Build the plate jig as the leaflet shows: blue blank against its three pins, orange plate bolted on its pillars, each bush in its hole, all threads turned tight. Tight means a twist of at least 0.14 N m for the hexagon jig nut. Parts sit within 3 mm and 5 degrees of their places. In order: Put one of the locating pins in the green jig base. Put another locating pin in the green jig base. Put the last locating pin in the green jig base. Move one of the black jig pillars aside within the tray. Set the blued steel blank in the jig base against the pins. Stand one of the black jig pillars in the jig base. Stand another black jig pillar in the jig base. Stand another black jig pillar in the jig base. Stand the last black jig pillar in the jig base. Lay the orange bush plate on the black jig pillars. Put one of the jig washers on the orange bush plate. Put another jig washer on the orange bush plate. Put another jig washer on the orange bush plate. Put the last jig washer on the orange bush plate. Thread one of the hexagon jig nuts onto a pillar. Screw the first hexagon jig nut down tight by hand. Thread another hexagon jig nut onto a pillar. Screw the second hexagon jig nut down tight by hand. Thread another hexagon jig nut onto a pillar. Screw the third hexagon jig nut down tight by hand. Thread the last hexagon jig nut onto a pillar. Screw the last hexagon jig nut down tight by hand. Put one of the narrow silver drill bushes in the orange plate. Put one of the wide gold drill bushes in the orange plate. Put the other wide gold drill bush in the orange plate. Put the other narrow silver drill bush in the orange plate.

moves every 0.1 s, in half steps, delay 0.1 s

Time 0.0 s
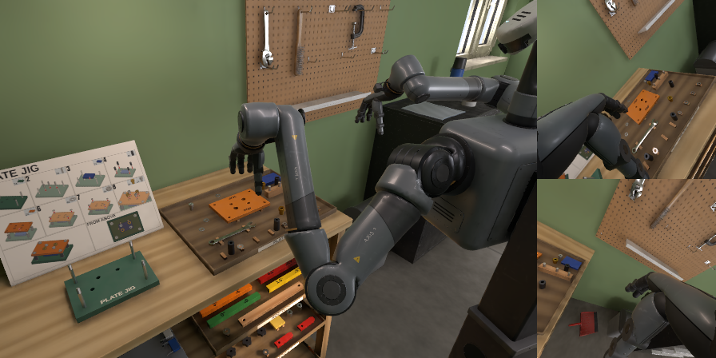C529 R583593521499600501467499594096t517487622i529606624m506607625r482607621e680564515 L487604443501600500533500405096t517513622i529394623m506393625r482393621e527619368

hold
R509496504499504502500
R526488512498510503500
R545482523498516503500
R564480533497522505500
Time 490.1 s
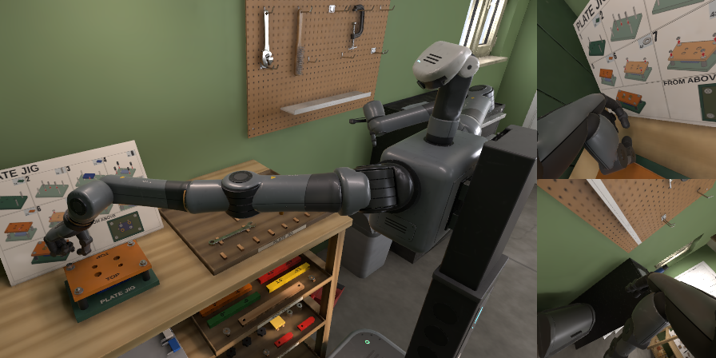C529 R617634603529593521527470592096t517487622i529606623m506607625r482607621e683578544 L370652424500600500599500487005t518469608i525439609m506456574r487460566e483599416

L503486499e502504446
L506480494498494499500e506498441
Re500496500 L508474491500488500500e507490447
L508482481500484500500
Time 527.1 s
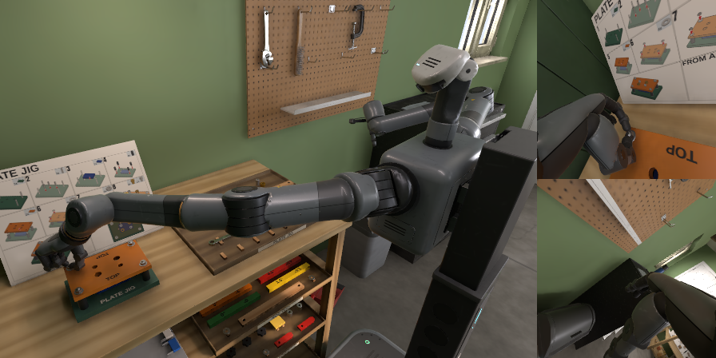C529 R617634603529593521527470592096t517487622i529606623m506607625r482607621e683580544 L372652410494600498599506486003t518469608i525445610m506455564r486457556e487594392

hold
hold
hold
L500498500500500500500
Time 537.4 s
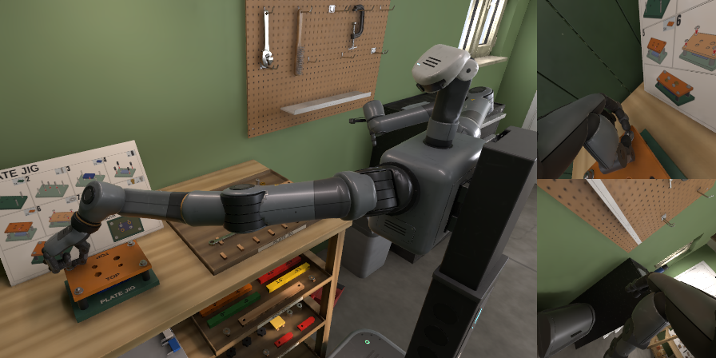C529 R617634603529593521527471592096t517487622i529606623m506607625r482607621e683580544 L373651411494600497589507545001t517467607i525444609m506456569r487460561e485596398

Lm500500497
Lm500500497r500499498
hold
Lm500499498r500499498
hold
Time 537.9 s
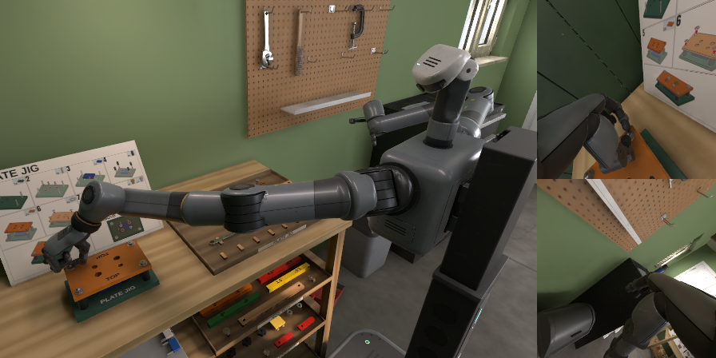C529 R617634603529593521527471592096t517487622i529606623m506607625r482607621e683580544 L373651411494600497589506545001t517467608i525444610m506456565r487459558e485596398

hold
L500500500500516500500m500500499r500499499e506488484
L500500500500530500500
L500500500500536500500
L498500499499536502500
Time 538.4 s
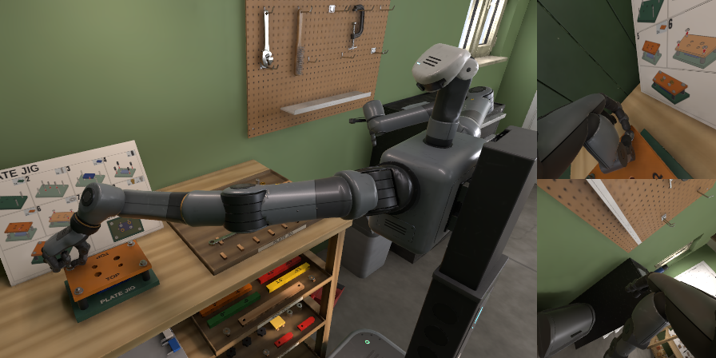C529 R617634603529593521527471592096t517487622i529606623m506607625r482607621e683579544 L373651410494600497593506535001t518466608i525444610m506455564r486458556e486594395

L497500501499536502500
L500500500500494500500
hold
hold
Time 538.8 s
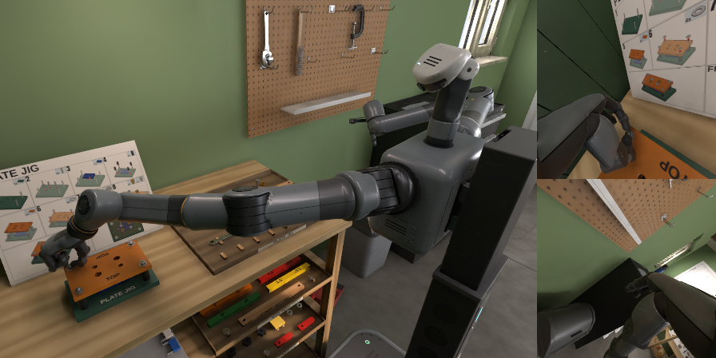C529 R617634603529593521527471592096t517487622i529606623m506607625r482607621e683579544 L372651410494600498598507521001t518467608i525443610m506455563r486458556e487594393

hold
hold
L500500500500514500500
L500500500500528500500
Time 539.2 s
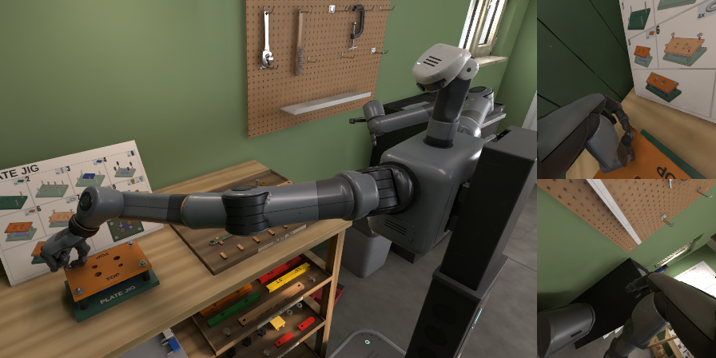C529 R617634603529593521527471592096t517487622i529606623m506607625r482607621e683579544 L372651410494600497597507524001t518467608i525444610m506455563r486458556e487594393

L499500502500534500500
L499500502500532500500
L499500502500520500500
hold
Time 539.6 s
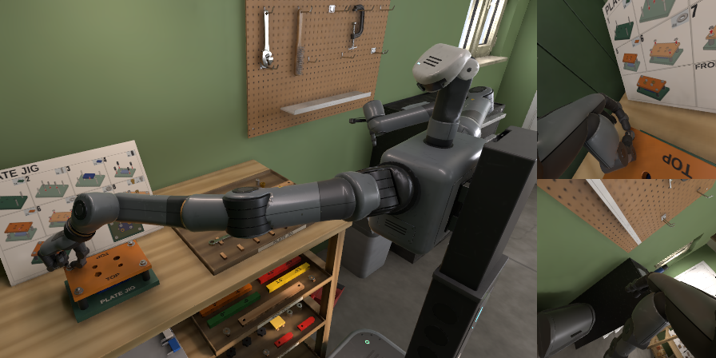C529 R617634603529593521527471592096t517487622i529606623m506607625r482607621e683579544 L372651410494600499600506503002t519467608i525443610m506455563r486458556e487593391

hold
L500500500500510500500
L499500502500520500500
L499500502500524500500
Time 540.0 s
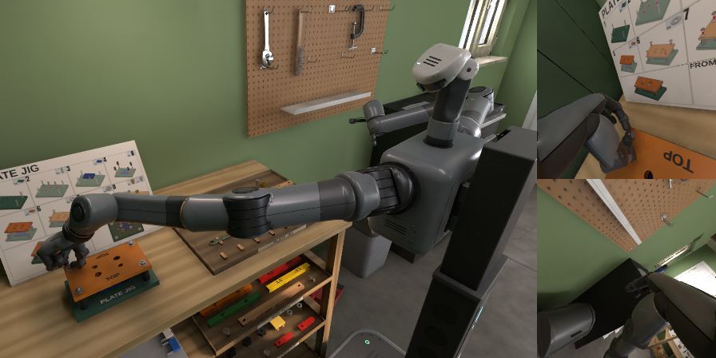C529 R617634603529593521527471592096t517487622i529606623m506607625r482607621e682579544 L372651410494600499600506497002t519467608i525443610m506455563r486458556e488593391

L499502502500522500500
L499502502500514500500
hold
Lt501482490
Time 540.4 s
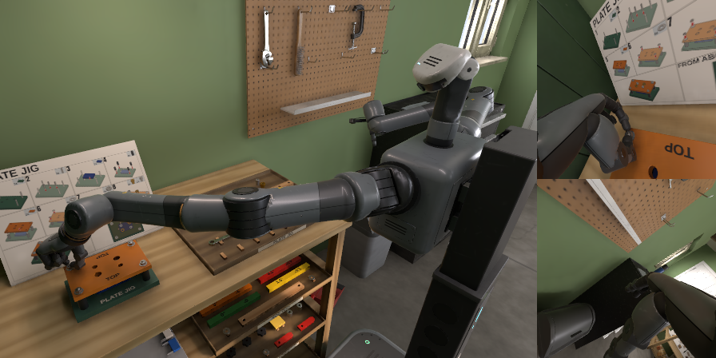C529 R617634603529593521527471592096t517487622i529606623m506607625r482607621e683579544 L372651411494600500599506485002t519468609i525443610m506455563r486458556e487594392

hold
Lt500486493i499513492
Lt500495498i500505498
Lt500501500i500499500
L500502500i500498500
Lt500502500i500497500
